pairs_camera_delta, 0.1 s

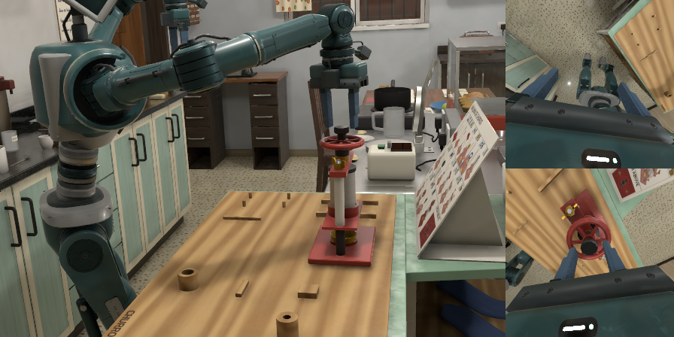R 185 -98 1295, 10 96 26, 82 7 -57, 47. L -210 -336 1787, 6 96 27, 36 23 -91, 110. Base. Camera 1442, -6 -96 -27

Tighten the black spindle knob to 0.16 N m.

R: position x=-29 y=-12 z=-15 rotation rx=-0.9 ry=+1.2 rz=-4.0 grip=+31 | L: position x=-1 y=+0 z=+0 rotation rx=+0.0 ry=+0.0 rz=-0.1
